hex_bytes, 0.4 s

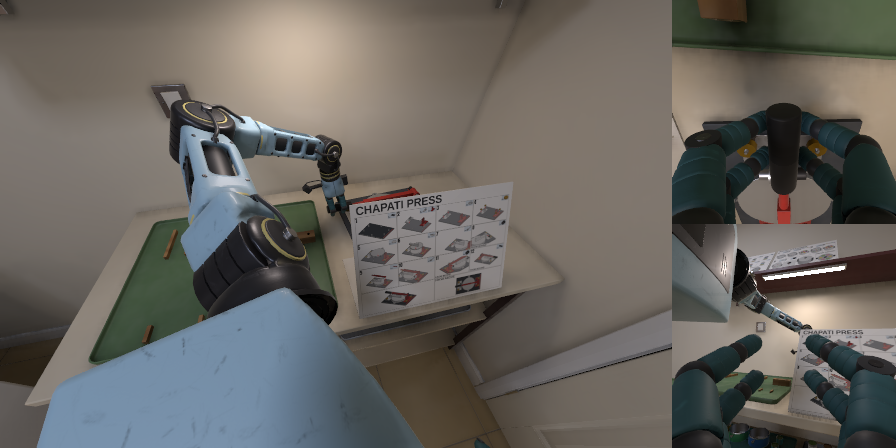R 190 441 -31, -45 -50 74, 87 -6 50, 36, tips 19 -26 131, 19 26 131, -19 26 131, -19 -27 131. L 1 514 573, 13 99 3, -26 1 97, 16, tips 18 16 129, 19 -16 130, -19 -17 130, -19 17 130. Base. Head 63 46. Camera 1411, 0 72 70, 100 0 0

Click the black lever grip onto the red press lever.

800800800800800800ABC800800800800800800800800800800800800780804815800800800FD1800800800800800800800800800800800800800800800800800
